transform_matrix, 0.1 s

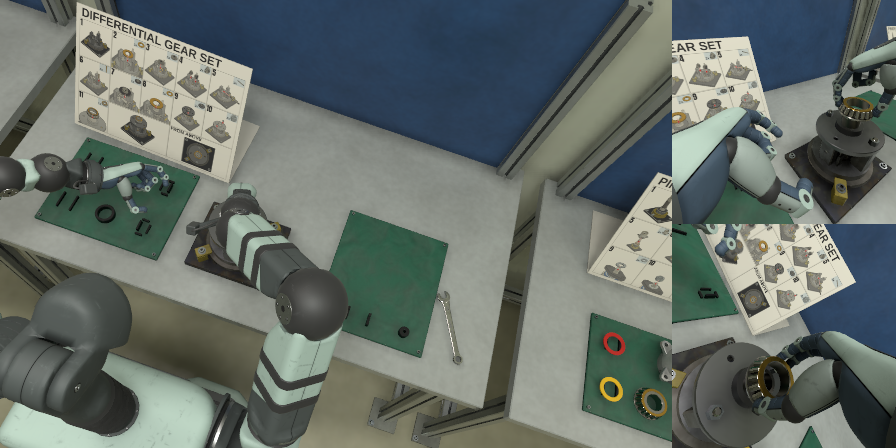R 485 1 1039, 0 1 -100, 94 35 0, 48, tips 13 8 105, 20 68 105, 5 68 105, -8 36 47. L 455 166 1044, -13 -73 -67, -98 18 0, 39, tips 12 -4 97, 13 -75 98, 6 -36 62, -8 -34 55. Base. Camera 33 -221 2039, 45 2 -89, 31 -94 13
right matrix: -0.345 0.939 0.000 0.485 0.939 0.345 0.006 0.001 0.005 0.002 -1.000 1.039; gripper: 0.048; thumb: 0.013 0.008 0.105; index: 0.020 0.068 0.105; middle: 0.005 0.068 0.105; ring: -0.008 0.036 0.047
left matrix: -0.117 -0.984 -0.131 0.455 -0.655 0.175 -0.735 0.166 0.746 0.000 -0.666 1.044; gripper: 0.039; thumb: 0.012 -0.004 0.097; index: 0.013 -0.075 0.098; middle: 0.006 -0.036 0.062; ring: -0.008 -0.034 0.055
base: 0.000 0.000 0.000

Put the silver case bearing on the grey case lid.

right matrix: -0.345 0.939 -0.001 0.485 0.938 0.345 0.014 0.002 0.013 0.004 -1.000 1.036; gripper: 0.033; thumb: 0.016 0.045 0.095; index: 0.018 0.049 0.102; middle: 0.005 0.049 0.099
left matrix: -0.116 -0.984 -0.132 0.455 -0.655 0.175 -0.735 0.166 0.746 0.001 -0.666 1.044; thumb: 0.013 -0.004 0.097; index: 0.013 -0.074 0.098
